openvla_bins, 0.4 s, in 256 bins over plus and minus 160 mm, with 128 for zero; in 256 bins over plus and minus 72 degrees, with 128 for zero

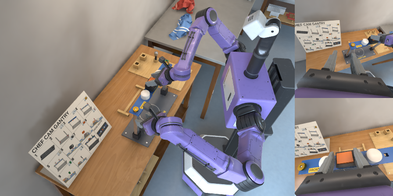R 21 -97 1332, -69 13 71, 45 -69 56, 59. L -17 89 1038, -47 -7 88, 80 -46 39, 42. Camera 1269, 1 -63 -78

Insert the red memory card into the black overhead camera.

128 121 121 128 128 128 159 128 128 128 128 128 128 115
